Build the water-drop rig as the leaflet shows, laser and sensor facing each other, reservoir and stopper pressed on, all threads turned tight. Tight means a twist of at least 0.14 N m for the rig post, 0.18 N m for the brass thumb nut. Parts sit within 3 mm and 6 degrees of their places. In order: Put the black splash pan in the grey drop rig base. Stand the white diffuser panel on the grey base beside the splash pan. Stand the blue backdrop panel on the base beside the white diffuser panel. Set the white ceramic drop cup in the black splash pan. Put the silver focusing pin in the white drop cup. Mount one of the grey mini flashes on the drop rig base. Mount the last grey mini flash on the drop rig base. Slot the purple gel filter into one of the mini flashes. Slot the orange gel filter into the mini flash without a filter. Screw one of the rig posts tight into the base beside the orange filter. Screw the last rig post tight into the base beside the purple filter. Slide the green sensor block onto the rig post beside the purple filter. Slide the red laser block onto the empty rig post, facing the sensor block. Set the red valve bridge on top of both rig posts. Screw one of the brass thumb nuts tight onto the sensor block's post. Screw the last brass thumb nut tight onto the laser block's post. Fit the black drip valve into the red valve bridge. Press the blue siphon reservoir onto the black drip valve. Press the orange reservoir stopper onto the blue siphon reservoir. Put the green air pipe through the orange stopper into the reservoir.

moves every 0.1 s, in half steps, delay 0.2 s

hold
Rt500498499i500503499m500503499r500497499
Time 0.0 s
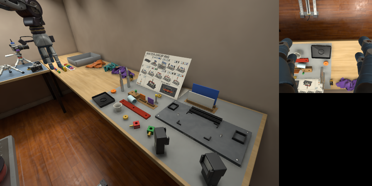C530 R379542419500600499429501570126t518426647i518574647m482574647r482426647e363455329

Rt500490495i500510495m500510495r500490495
Rt500481488i500520489m500520489r500480489
Rt500477483i500524484m500524484r500476484
Rt500482485i500520486m500520486r500480486
hold
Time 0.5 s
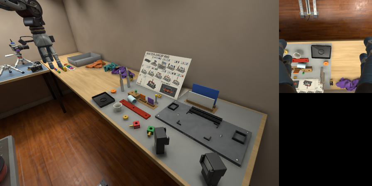C530 R379542419500600499429501570126t518409636i518590638m482590638r482410638e363455329

hold
Ri500502498m500502498r500498498
hold
B503500499
B511500497
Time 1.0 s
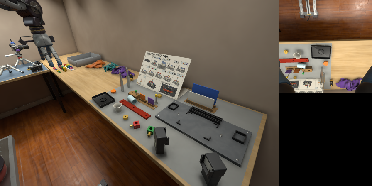C530 R379542419500600499429501570126t518399627i518602629m482602629r482398629e363455329

B522500495
B533500493
B543500490
B552501488
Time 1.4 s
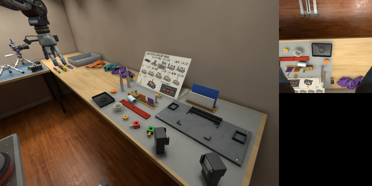C530 R387542424500600499430501571126t518399627i518601629m482601629r482399629e369455334

B559502486
B564502485
B567502484
B569504484
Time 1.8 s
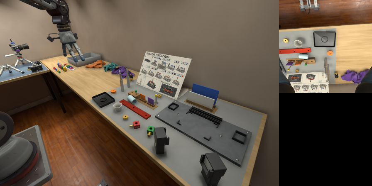C530 R410542438500600499433501574126t518399627i518601629m482601629r482399629e389455349

B568505485
B566505485
B562505485
B556505487
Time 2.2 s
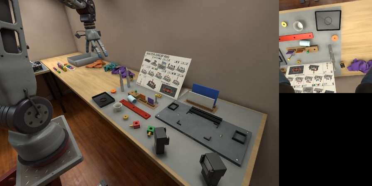C530 R438542454500600499436501577126t518399627i518601629m482601629r482399629e413455366

B548505489
B539505491
B529504493
B518502496
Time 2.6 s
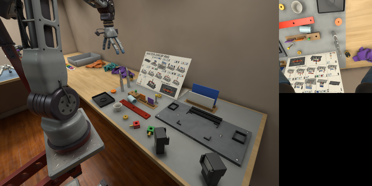C530 R459542466500600499439501579126t518399627i518601629m482601629r482399629e431455379

B507501498
hold
hold
hold
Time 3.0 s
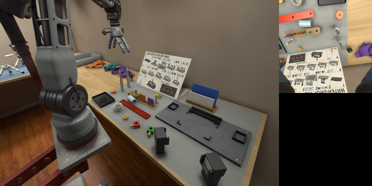C530 R463542469500600499440501580126t518399627i518601629m482601629r482399629e435455382

hold
R486506493t500502501i500498501m500498501r500502501
R470518487500498500500i500498502m500498502r500502502
R456552480t500509507i500486510m500486510r500514510
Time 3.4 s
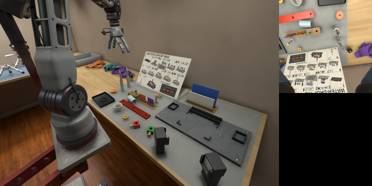C530 R462543468500600499440501580126t518400627i518601630m482601630r482399630e434455381

R448586479500496500500t500502502i500498501m500498501r500502501
R443604476t500505504i500494504m500494504r500506504
R443608476502496501500t500516509i500477511m500477511r500523511
R444608474t500499500i500502498m500502498r500498498
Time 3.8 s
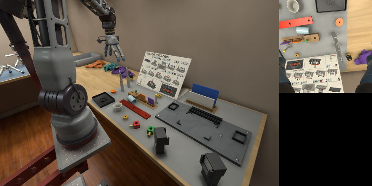C530 R452558464500600499438501578126t518405631i518594634m482594634r482406634e432455380

R445606475500496500500
R445608477500496500500
R445608477
R445608477502498501500
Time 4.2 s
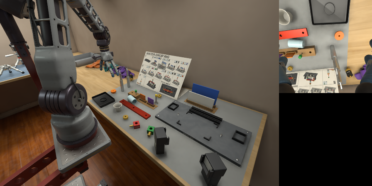C530 R440581458500600499436501576126t518405632i518594634m482594634r482406634e430457387

R445608477502496501500
R449608477
R456604480500498500500
R470586487500498500500
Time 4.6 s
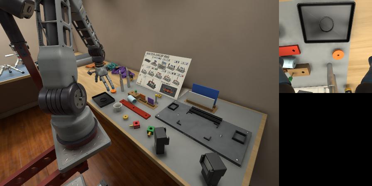C530 R429604453500600500434500575126t518404632i518596633m482596633r482404633e427462400

R483560494
R494532495
R496512498
hold
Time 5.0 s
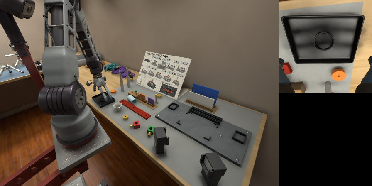C530 R424617451501600500434500575126t518404632i518596633m482596633r482404633e425468412

hold
hold
R502518496500498500500
R504534493t500504503i500498501m500498501r500502501
R504532493499498502500t500507505i500494503m500494503r500506503
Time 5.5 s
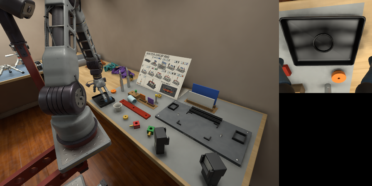C530 R424618451500600500433500575126t518404632i518596633m482596633r482404633e425469413

R502514496t500510508i500491506m500491506r500509506
R500506500t500511508i500489508m500489508r500511508
Rt500501501i500497502m500497502r500503502
Rt500506502i500489505m500489505r500511505
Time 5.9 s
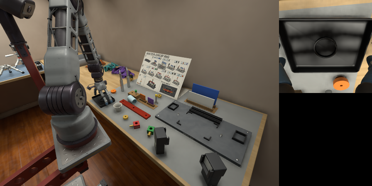C530 R425623450500600500432500574126t518412638i518590636m482590636r482410636e425471417

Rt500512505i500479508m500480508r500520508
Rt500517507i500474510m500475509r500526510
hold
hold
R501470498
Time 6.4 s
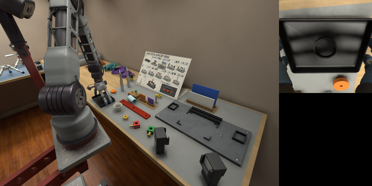C530 R425623450500600500432500574126t518415639i518586638m482585639r482413638e425471416

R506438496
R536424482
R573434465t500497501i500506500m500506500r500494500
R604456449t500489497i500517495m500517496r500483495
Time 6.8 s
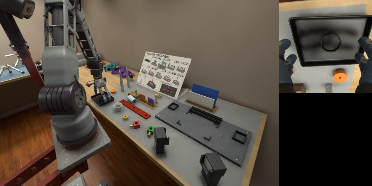C530 R427613449500600500432500574121t518429645i518565647m482565646r482435647e427465406

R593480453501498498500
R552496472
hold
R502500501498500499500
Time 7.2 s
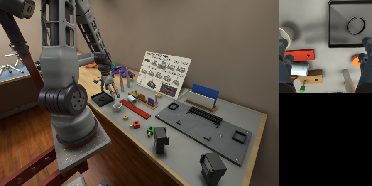C530 R444607440499600501432499573126t518418642i518581642m482581643r482419642e435460396

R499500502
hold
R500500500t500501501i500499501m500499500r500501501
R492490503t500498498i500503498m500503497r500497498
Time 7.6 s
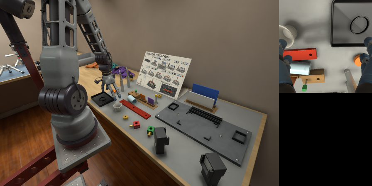C530 R444607440500600500432500573126t518418642i518582642m482582642r482418642e435461396

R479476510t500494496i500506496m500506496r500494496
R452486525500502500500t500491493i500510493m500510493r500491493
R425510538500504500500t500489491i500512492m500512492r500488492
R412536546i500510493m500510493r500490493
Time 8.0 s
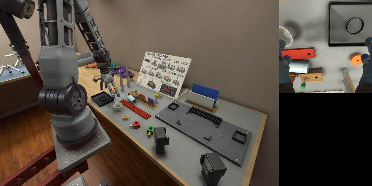C530 R440604443500600500432500573126t518413638i518587639m482587639r482413639e432460395

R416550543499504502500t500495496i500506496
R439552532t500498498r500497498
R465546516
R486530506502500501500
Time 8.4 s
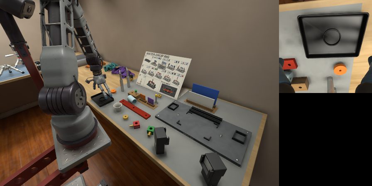C530 R423613451500600499434501575126t518404632i518596633m482596633r482404633e424466408

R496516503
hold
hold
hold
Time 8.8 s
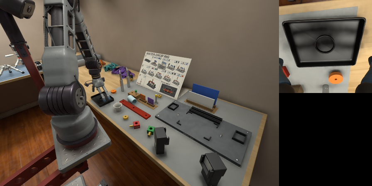C530 R421617452500600500434500575126t518404631i518596633m482596633r482404632e423468412

R502518501500498500500
R502534501498496499500t500501501i500498501m500498501r500502501
R502530501498496499500t500504504i500495503m500494503r500506503
R500514500t500508507i500491506m500491506r500509506
